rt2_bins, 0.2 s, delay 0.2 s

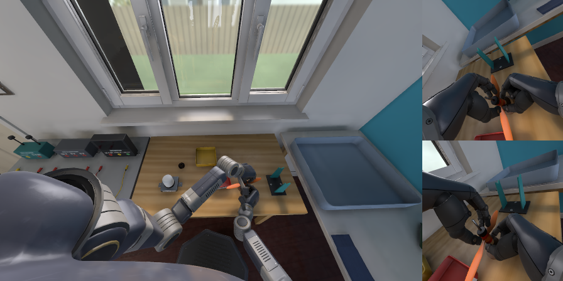R 434 -75 41, 72 45 -53, 53 -85 0, 4, tips 15 33 124, 16 59 125, 7 45 63, -10 43 56, -22 42 51. L 439 -69 86, 0 0 -100, -61 79 0, 28, tips 15 -25 124, 24 -68 125, 6 -68 126, -10 -41 64, -22 -39 59. Base. Camera 106 20 786, 61 17 -78, 27 -96 0

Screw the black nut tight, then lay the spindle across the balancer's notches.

0 128 128 128 128 128 128 255 128 128 128 128 128 128 128 128 128 128 128 128 128 128 128 129 128 128 129 129 203 181 128 128 128 128 128 128 128 128 128 128 129 128 128 128 128 128 128 128
